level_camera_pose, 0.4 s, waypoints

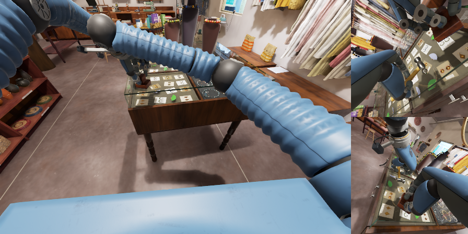R -198 320 622, 7 98 20, 15 -20 97, 26, tips 26 43 198, 40 76 197, 10 114 199, -19 69 90. L -269 370 843, -6 90 44, -98 3 -21, 4, tips 31 -54 176, 32 -94 178, 11 -72 101, -18 -69 90. Camera 512, 0 72 70, 100 0 0
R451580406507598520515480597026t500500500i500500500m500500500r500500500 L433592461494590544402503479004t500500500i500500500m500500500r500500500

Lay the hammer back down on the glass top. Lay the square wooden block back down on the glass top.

R450580405507598519515480597011t499522494i500498499m500481494 L433592461493590544402503479000t503483492i503514494
